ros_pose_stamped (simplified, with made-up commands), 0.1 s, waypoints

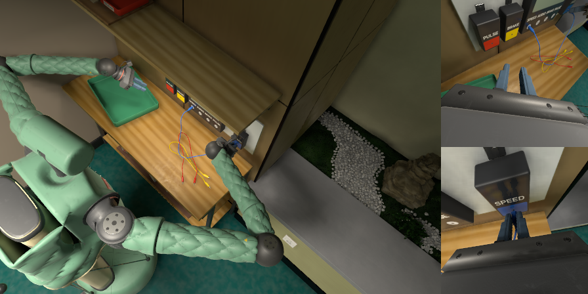R 759 -235 179, 77 -1 -64, -1 -100 0, 11. L 635 315 262, 54 -57 -61, -72 -69 1, 22. Base. Camera 21 -647 1501, 44 29 -85, 68 -73 10
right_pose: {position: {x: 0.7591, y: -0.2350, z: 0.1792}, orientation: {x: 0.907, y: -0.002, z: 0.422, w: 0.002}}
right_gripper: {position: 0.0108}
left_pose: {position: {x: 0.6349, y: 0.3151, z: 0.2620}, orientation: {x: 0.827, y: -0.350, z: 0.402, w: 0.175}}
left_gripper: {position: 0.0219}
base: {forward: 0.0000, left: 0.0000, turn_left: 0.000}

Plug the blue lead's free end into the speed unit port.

right_pose: {position: {x: 0.7597, y: -0.2348, z: 0.1789}, orientation: {x: 0.906, y: -0.005, z: 0.424, w: 0.002}}
right_gripper: {position: 0.0000}
left_pose: {position: {x: 0.6347, y: 0.3153, z: 0.2621}, orientation: {x: 0.827, y: -0.350, z: 0.404, w: 0.174}}
base: {forward: 0.0001, left: 0.0006, turn_left: 0.000}
